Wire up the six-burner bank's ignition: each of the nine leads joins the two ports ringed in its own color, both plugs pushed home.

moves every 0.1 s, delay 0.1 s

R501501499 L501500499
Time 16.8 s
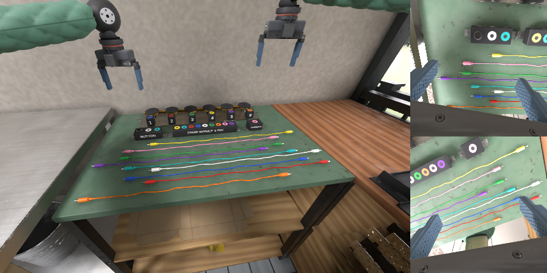C535 R567525401500600500600500497110e653492310 L428545396500600500600500497110e340510307

R501500499 B500495504
B502484514
B504469527
B505458537
B506451543
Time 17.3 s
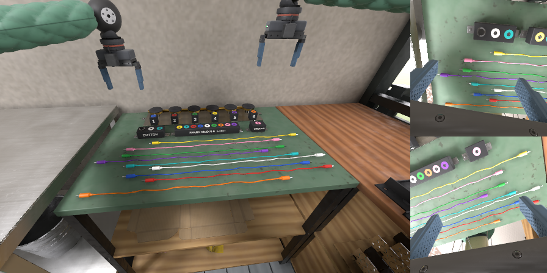C535 R568525401501600500600499497110e654492307 L429545396500600500600500497110e341510310

B506453541
B505458537
B504471526
B502486513
hold
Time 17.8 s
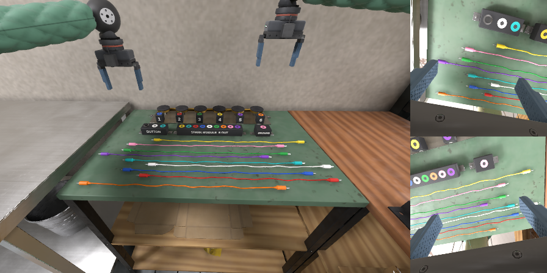C535 R567526401500600500600500497110e651492309 L428545396500600500600500497110e338511307

hold
hold
hold
R503502499 L503500499
hold
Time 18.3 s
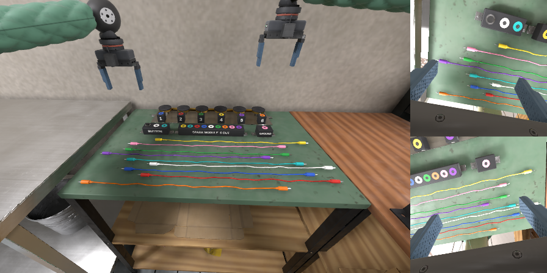C535 R567525401500600500600500497110e653492310 L428545396500600500600500497110e340510307

hold
hold
hold
R501501499
L501501499
Re496499506 Le504497506
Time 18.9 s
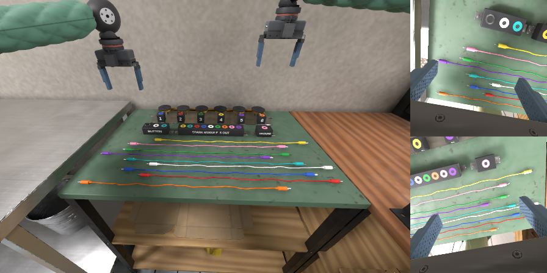C535 R567525401500600500600500497110e653492310 L428545396500600500600500497110e340510307

hold
Re497497506 Le503495506
Re498496506 Le503495506
Re498495506 Le503494506
R501502498e497496507 Le503495506
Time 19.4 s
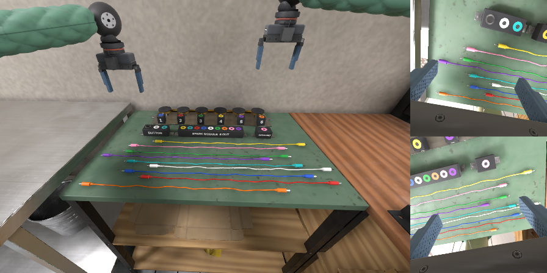C535 R567528401500600500600500497110e654493310 L428548396500600500600500497110e340512307

Re498495507 Le503493506
Re498494507 Le503492506
Re498493507 Le503492506
Re498492507 Le503491506
Re498491507 Le503490506
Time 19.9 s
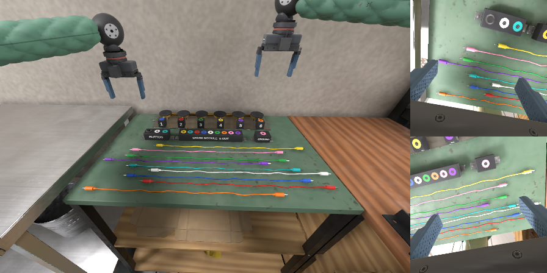C535 R567534401500600500600500497110e655495310 L428554396500600500600500497110e339513307

Re498491507 Le503490506
R501501499e498491507 Le502489507
Re498490508 Le502488507
Re498490508 Le502488507
Re498490508 Le503488507
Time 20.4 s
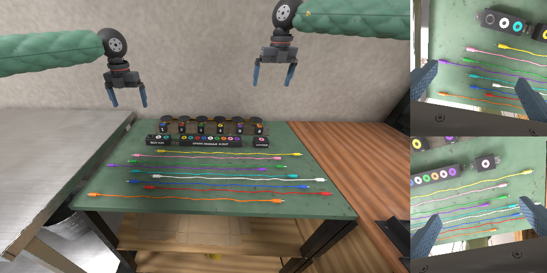C535 R567544401500600500600500497110e657499311 L428564396500600500600500497110e338517307

Re498489508 Le503487507
Re498488508 L501501499e503486507
Re498488508 Le503486507
Re498488508 Le503486507
Re498489508 Le503487507
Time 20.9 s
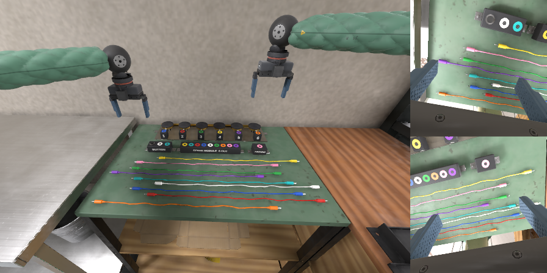C535 R567556401500600500600500497110e658503312 L428575396500600500600500497110e337521308

Re497489508 Le503487507
Re497489508 Le504487508
Re497489508 Le504487508
Re497489508 Le504487508
Re497489508 Le504487508
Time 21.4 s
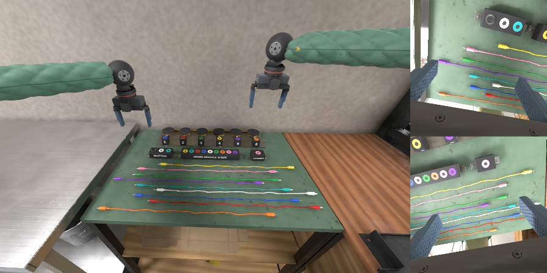C535 R567567401500600500600500497110e659507313 L428587396500600500600500497110e336525308

Re497489509 Le504487508
Re496488509 Le504486508
Re496488509 Le504486508
Re496489509 Le505486508
Re496490508 Le505487508
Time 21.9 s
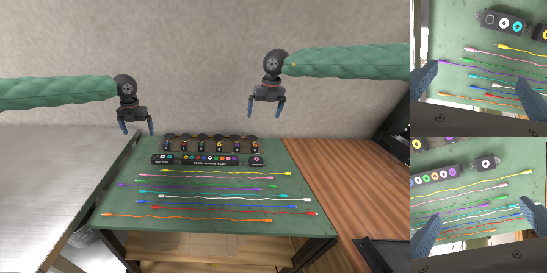C535 R567579401500600500600500497110e660512314 L428598395500600500600500497110e336530309

Re496491508 Le505489508
Re496491509 Le505489508
Re496489509 Le505488509
Re495488509 Le505486509
Re495489509 Le506487509
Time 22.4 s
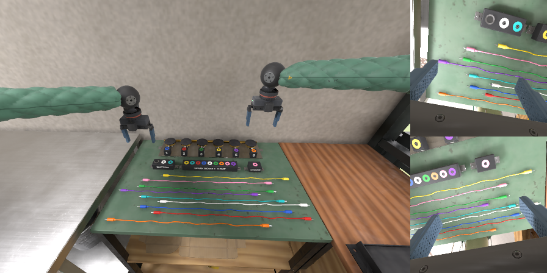C535 R567589400500600500600500497110e660516316 L428609395500600500600500497110e336533310

Re495490509 L501500498e506488509
Re495490509 Le506488509
Re495490509 Le506488509
Re495490509 Le506488509
Re494489509 Le506487510
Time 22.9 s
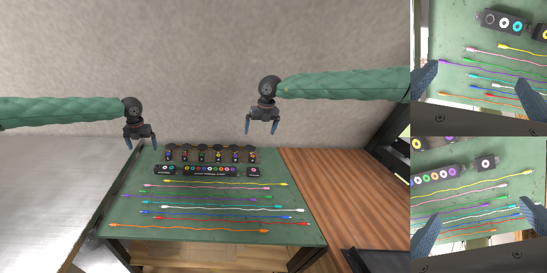C535 R567600400500600500600500497110e660520317 L428620395500600500600500497110e337537312

Re494490509 L500499499e507487510
Re494491509 Le506489509
Re495493508 Le506491509
Re495494508 Le506492509
Re494495508 Le506493508
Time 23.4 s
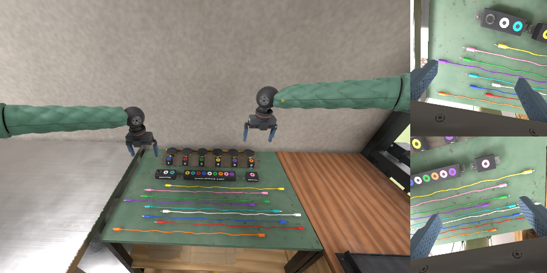C535 R567611400500600500600500497110e660524319 L428630395500600500600500497110e337541313

Re494495507 Le506494508
Re495497507 Le506495508
hold
R501499498e495498507 Le506496508
Re494498507
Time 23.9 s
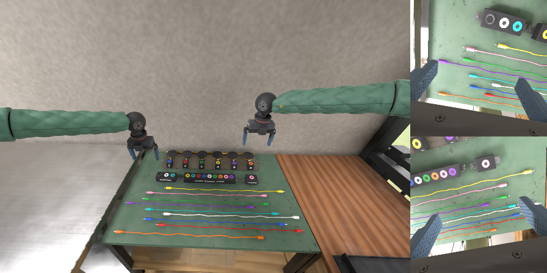C535 R567616400500600500600500497110e660527320 L428636395500600500600500497110e338543314

hold
Re494500506 L501500498e506499507
Le506497507
Re495501506 Le505499507
hold
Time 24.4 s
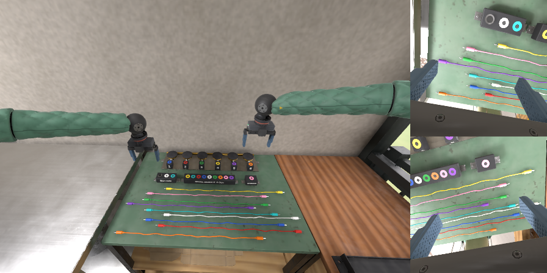C535 R567618400500600500600500497110e659527320 L428637395500600500600500497110e338543314

hold
hold
hold
R500501498499503503460 L501500498500500500460
R499504497497507507460 L502501498500500500460
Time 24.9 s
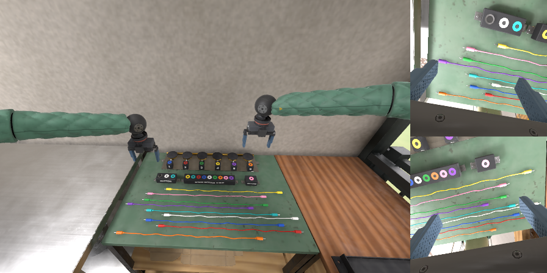C535 R567618400500600500600500497110e660528320 L428638395500600500600500497110e338543314

R498507495495513513460 L504501498500501500460
R497508494493519519460 L505501497500502501460
R497508494491525524460 L506502496499504501460
R496508494489528526471e519531483 L507502496499506502477
R495508494488530526500e517530483 L507502496498509502500
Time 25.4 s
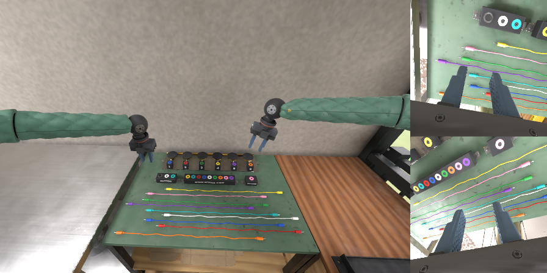C535 R565622398471596493591525467030e668538313 L430639394500600499600500494024e339544315

R493507496488530525500e517529481 L506502496498510502500
R493507498488532525500e515530482 L505503496498512503500
R492506499488532523500e513527483 L504503496497513503500
R493506500487532522500e512523482 L505502497497514503500
R495509501486533521500e509524485 L504504496497515503500
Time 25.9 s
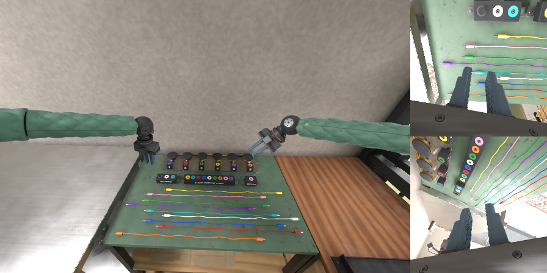C535 R561626397430571504539543419021e678553300 L433640393494600496596504473021e342543320

R496507503486532520500e508518486 L504501498497514503500
R496509502485533520500e506518488 L504503497497515503500
R497508503484533520500e503513493 L505502497497516504500
R498509503483533520500 L505504496497516504500
R499508503482532519500 L505503496497516503500
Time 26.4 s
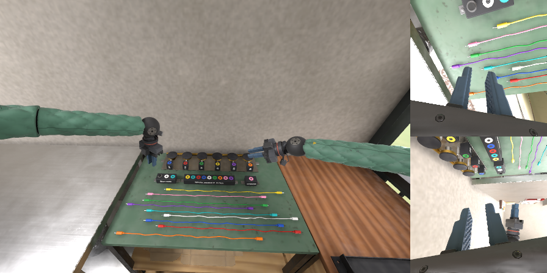C535 R559630399419549532476522406021e684561291 L435641392487599493586507449021e347542325

R500508503482530519500 L504502497497516503500
R501509502481531519500 L505503497497516504500e518497516
R502510501481531518500 L505503497497516504500e517496515
R503510500481532516500 L505502497497516504500e516498514
R504511499480532513500 L505503496497516503500e514499512
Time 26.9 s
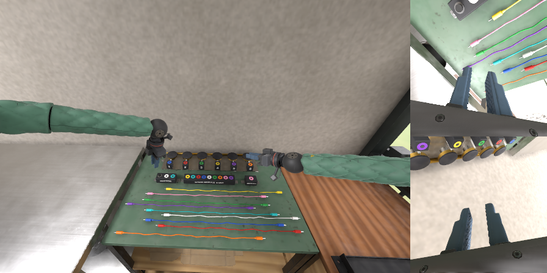C535 R560634401435538566424468443021e684561290 L439642390477597492563509423021e353540331

R505512498479533510500 L505503496496517503500e516499513
R506512496479533507500 L504503497496516504500e516498513
R505511493478534505500 L505503497497516504500
R506510491477534503500 L506503497497517504500
R505509488477534502500 L506503496497517504500
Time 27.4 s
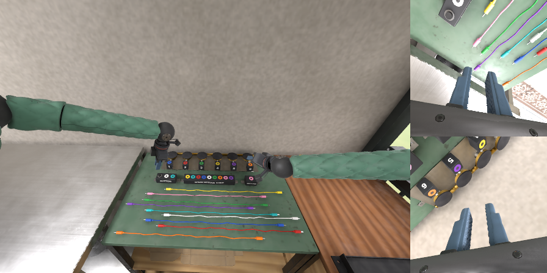C535 R564641400473558577419444514021e677554301 L442644389468595494535506407021e359539336

R505507487477534501500 L506502497497516503500
R505507485477535500500 L506502497497515503500
R505505484478535498500e469489536 L505503497497513503500e515496510
R505505482479534496500e468491535 L505503496498510502500e514498509
R505504482479534495500e467495533 L506503496499508502500
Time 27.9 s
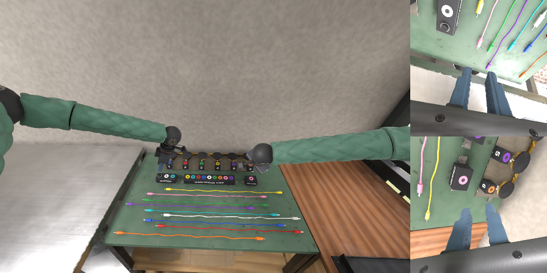C535 R568646392515586548452463580021e665548317 L446645388461592499506502400021e365537340

R504502483481531494500 L506503496499506501500
R502500484483526493500 L505502496
R501499487487518494500 L503502497500501500500
R500498492493511496500 L502501498
R499499496497505498500
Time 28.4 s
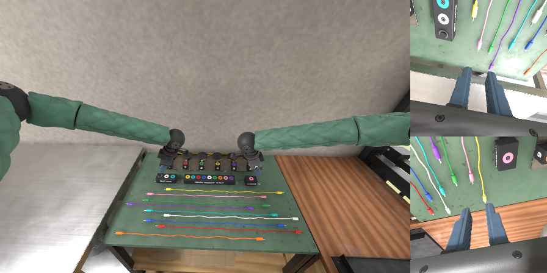C535 R570647383539592503499497600021e653548328 L449647386459591501497500400021e368537341

R500500498499502500500
hold
hold
hold
L500501499
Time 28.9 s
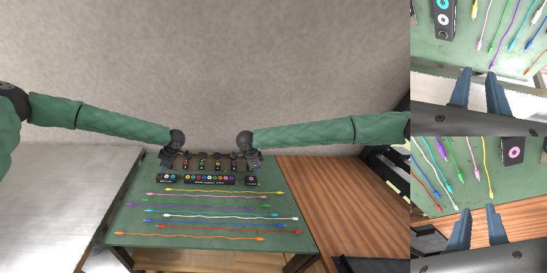C535 R570647382540591499504500600021e652548330 L449647386459591502497500400021e368537342

L500501498
R500501499 L500501498
L500501498
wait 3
R505503500 L502503500
R513505501500500499500 L504506502500500501500
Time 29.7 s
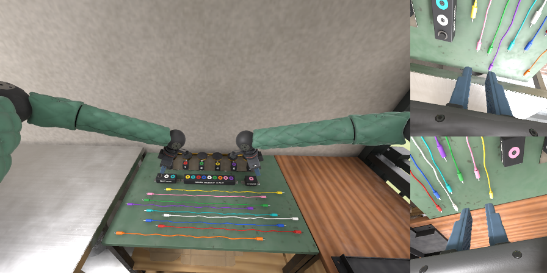C535 R570647382540591499504500600021e652548329 L449647386459591502497500400021e368538342

R527510504500500495500 L508510505500500505500
R540514506500500491500e501501499 L512513507500500509500
R552518509499500487500e500502500 L516517510500499513500
R557521510499500484500e498504502 L517522511501499516500
R547533508500500483500e487512512 L514533509501499518500e560522528
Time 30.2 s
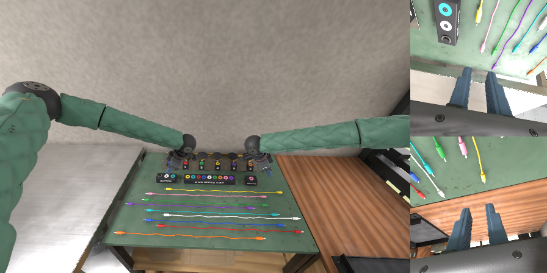C535 R591654386554584498504500600021e655548327 L455654391445584501498500400021e382540350

R533544505500500483500e476521520 L510544506501499517500e561531525
R518551502500499485500e482516516 L505552502501500514500e553539519
R506551500500499489500e470534523 L500551500501500510500e541542511
R499543499500500493500 L498544499500500505500e527536506
R498533498 L499533499500500501500e518526503
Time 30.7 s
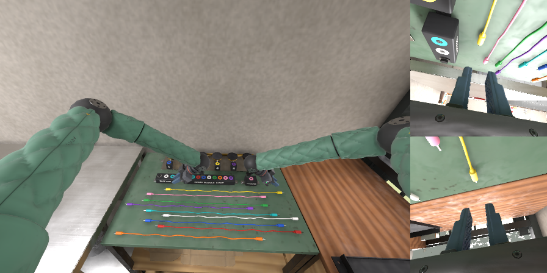C535 R603679388574568497503500600021e645559334 L459679393426567501499500400021e408557360

R499521499 L499522498
R500516498500500500500 L500516497
R499510499 L500509499
R499506499 L500505500
hold
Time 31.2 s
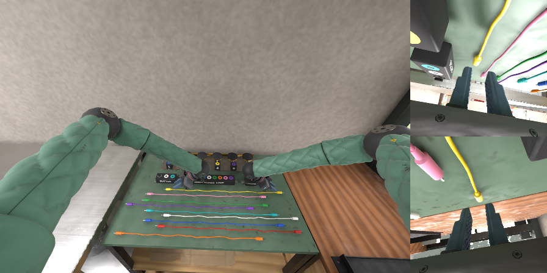C535 R604689388574567497504500600021e641567336 L459688393425567501499500400021e412565361

hold
L498501499
hold
R499500499
hold
R498500499
L499500498
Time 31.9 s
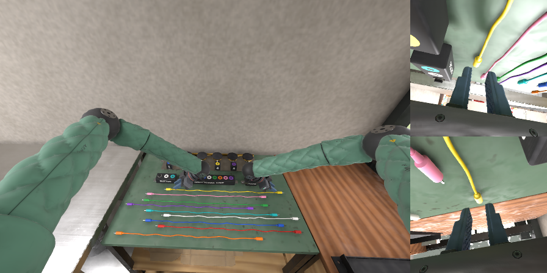C535 R604689388574567497503500600021e641568336 L459689393426567501499500400021e413566361

hold
L498500499
hold
L499500499
R502500498 L497500499
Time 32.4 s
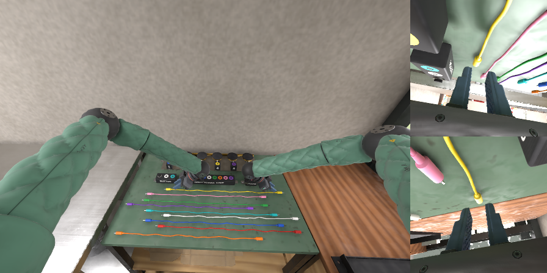C535 R604689388574567497503500600021e641568336 L458689393426567501499500400021e412565361

R506500498 L492501500500501500500e495509498
R511503498e504507496 L485504501500502500500e485514495
R517507498e510516490 L477509500500503500500e482515494
R520511498e511518489 L476512500
R515513498500499500500 L484513501501501500500
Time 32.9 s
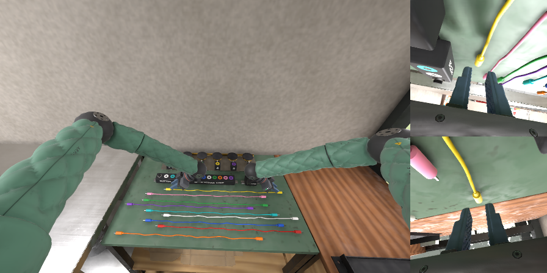C535 R609690388574567497504500600021e645570333 L452690393426567502496499400021e405569359

R509511499 L491512500
R504508499 L495509499
R500505499 L497504501
R499504499 L498502503
R499503499 L499502503
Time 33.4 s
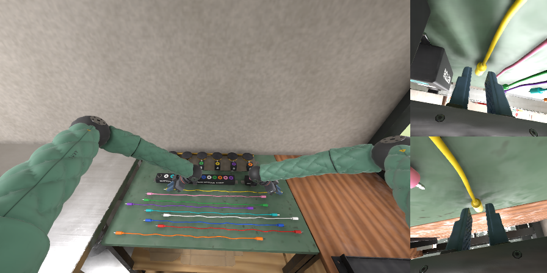C535 R614695388574567498503500600021e647574331 L448695394425567503495500400021e403571358

R499502499 L500504501e503513499
L500504500e500512498
L499503499e502509499
hold
hold
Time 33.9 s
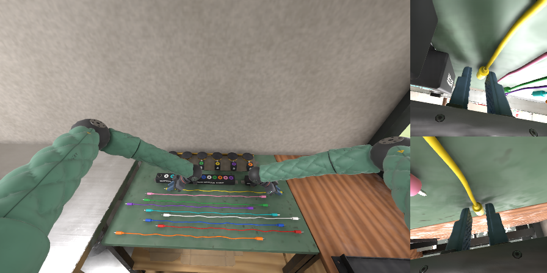C535 R614696388574567498503500600021e647574331 L448696395426567504495500400021e402574357

hold
R499500499500500500479 L499500499500500500479
hold
hold
hold
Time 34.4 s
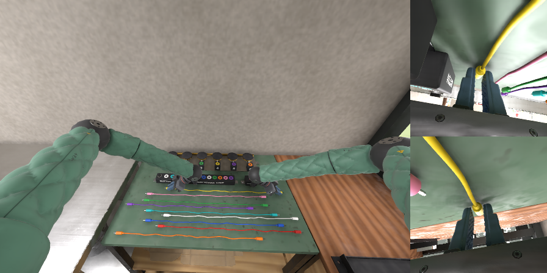C535 R614697388574567498503500600015e647575331 L448696395426567503495500400011e402575357

R499498498 L499498498
R499493496 L499494496
R496486491 L501487490
R492479483 L503480482
R486474473501500501500 L507475473501499499500
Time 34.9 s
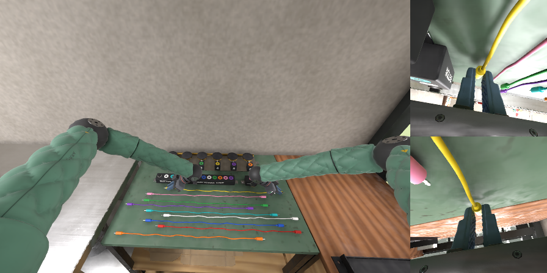C535 R613694386574567498503500600011e649573330 L448693393426567504495500400011e401573357

R477474463501501503500e509489494 L510474463502497497500e491486499
R465476460501501507500e507492495 L513476457505494493500
R454480463501502513500e508494494 L514480460509490488500
R446484470502503518500e507499494 L515485468511487484500
R439486479502503523500e506503494 L515487476514484481500
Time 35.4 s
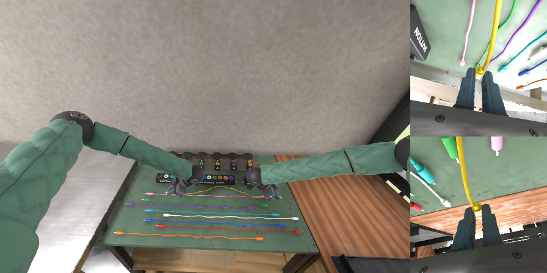C535 R598680369566576499504498600011e655567325 L454680375433574504504509400011e391565355

R436487489503503525500e502504497 L515488484516483479500
R435488496503503525500e500507499 L515489491516483478500
R435488502503503526500e497509501 L515489498516483478500
R436487507503503526500e497508502 L515490504516483479500
R438485515504502526500e495510503 L515490511516483479500
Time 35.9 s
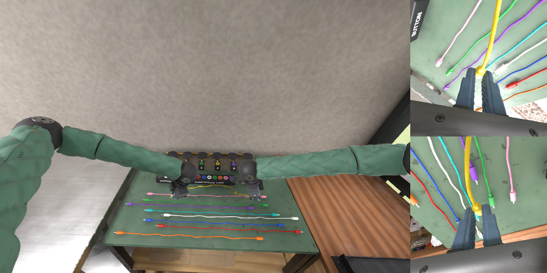C535 R564672364526597501511496599011e658569323 L464673368463592512542528414011e372566345

R440484523504502526500e494511504 L515490518516483478500
R446482532504503526500e493512504 L514491526517483478500
R455481542504503526500e494512503 L512492534517483479500
R464481552504503527500e496514501 L511493540517483478500
R474483557504503527500e496516500 L510494543517483478500
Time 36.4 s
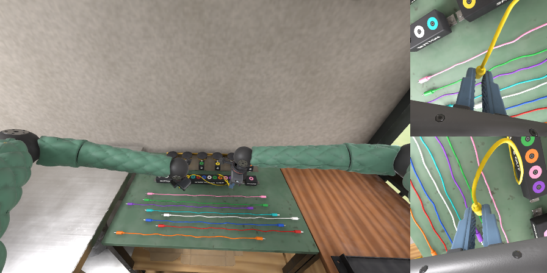C535 R535663379480598508517496598011e656574324 L472667380494594534578526443011e360572335

R483485562504503526500 L508495541517484479500
R490489563504503523500 L507497535516485481500
R495493564504503519500 L504499530513487484500
R498496566503502515500e476526513 L502500527510490488500
R500503563502501510500e468523519 L501504524507494493500
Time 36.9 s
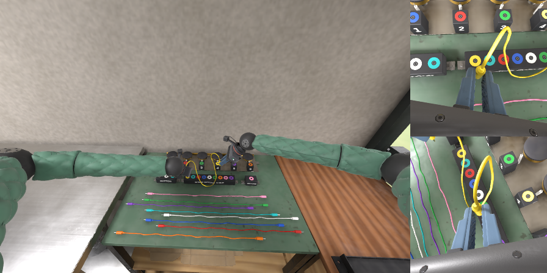C535 R526655411441580514523500597011e653585324 L476664401512579560596505474011e355584328

R501513557e464521521 L501510518
R502526542501501502500e466521518 L501517512501499499500
R501539518 L501524504
R501540503501501500500 L501524499e509510504
R501534498 L500521497e508508504
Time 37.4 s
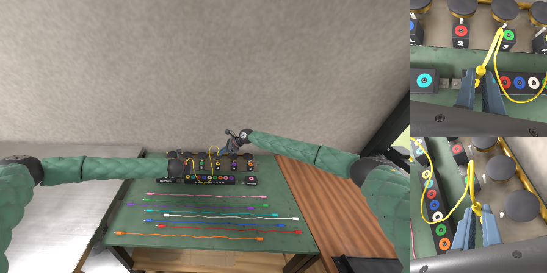C535 R526665436434573515523501597011e640595330 L477671409514574565598500480011e358591327

R501523499 L500517497
R500516499 L500513498
R500510500 L500509500
R500506499 L500505500
R500503499 L500503499
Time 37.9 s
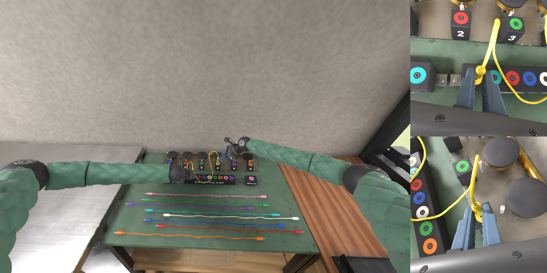C535 R526677436434573516524500597011e637602330 L476679410514574566598500479011e360595328

hold
hold
hold
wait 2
R501500499 L501501499
hold
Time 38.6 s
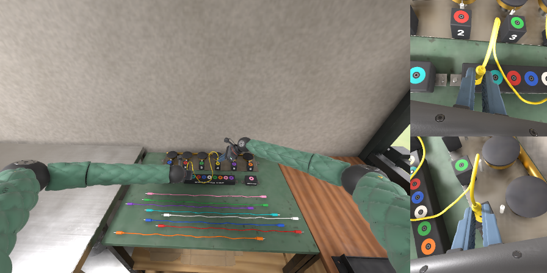C535 R526678436434573516524500597011e637602330 L476680410514574566598500479011e360595327

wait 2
R501501499 L500501499
R501502499 L500502500
R500504499 L500504500
R500505499 L500505499
R500506499 L500506499
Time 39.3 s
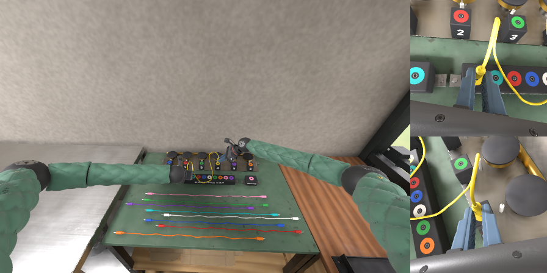C535 R526679436434573516524500597011e637603330 L476681410514574566598500479011e360596328

R500506499 L501506499
L501504499
hold
hold
R500507498 L500507499
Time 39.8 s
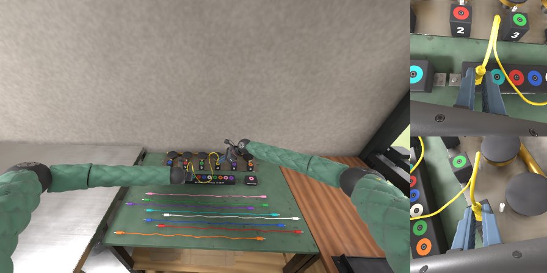C535 R526680437434573517524500597011e636604330 L477683410514574566598500479011e361597328

R500511498 L500512499
R500514498 L500514499e507503504
R500515498 L500515499
R500514498 L500515499
L500512499
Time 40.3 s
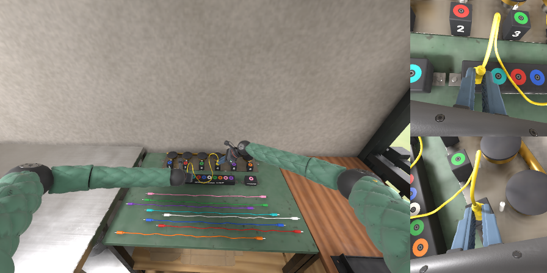C535 R526684438433572517524499597011e635607331 L476686411514573567598500479011e361599329

R501504498 L500504499
R501498498 L500498499
R501497498e497493506 L500496499
hold
R501499498 L500498499
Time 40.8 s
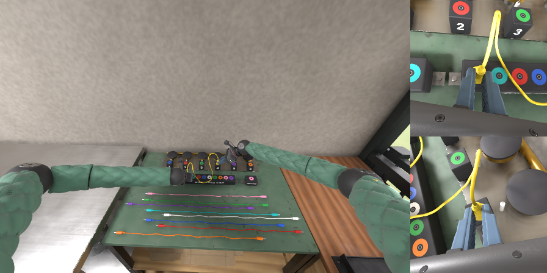C535 R526683436434573516524501597011e635605329 L477685410514575565598500479011e361598327

R501500498 L501500499
R501501498 L501501499
hold
hold
hold
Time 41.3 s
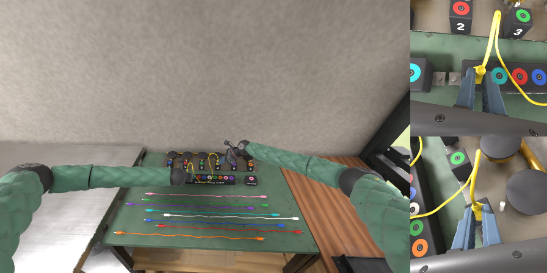C535 R526683436434573517524500597011e636605330 L477685410514574566598500479011e361598327

R501501498500500500510 L500501499501500500510
hold
hold
hold
R500499499 L500500498
R503496498 L500496495
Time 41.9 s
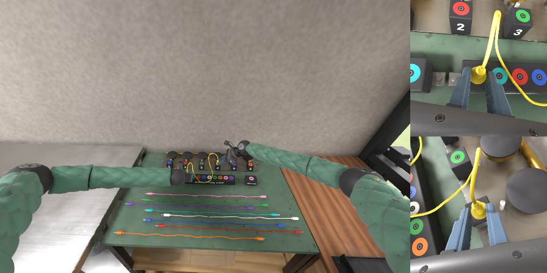C535 R526683436434573517524500597021e636605329 L476686410514574566598500480021e361599327

R508491497 L499491491e499492503
R514482495 L497482485
R520473492500500499500 L494472479499501501500
R526464486499500496500e520475496 L488463473497503504500e483473495
R527460479498499491500e521465498 L483458470494506508500e482463497
